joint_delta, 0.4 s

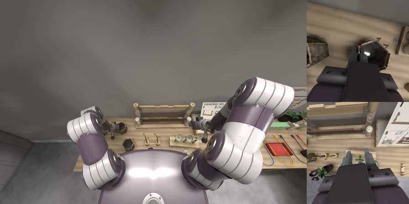R joints 32 5 39 131 -48 -26 7, 344 -281 1149, 49 8 -87, 17 -99 0, 40. L joints 30 60 55 58 -38 -20 10, 443 356 874, 42 0 -91, 2 -100 0, 11. Torso joints 940. Base. Head 0 52. Camera 18 1 1809, 62 0 -79, 0 -100 0

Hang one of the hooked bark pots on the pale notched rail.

R501500500500499500500500 L486329532629511510511489 B500500500
